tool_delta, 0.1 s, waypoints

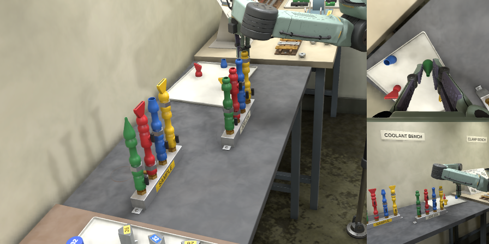R 156 641 1578, 0 100 1, 51 1 -86, 22. Base. Camera 717, -6 50 86, 99 12 0

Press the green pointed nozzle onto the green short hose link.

R438557441499500500478 B500501501
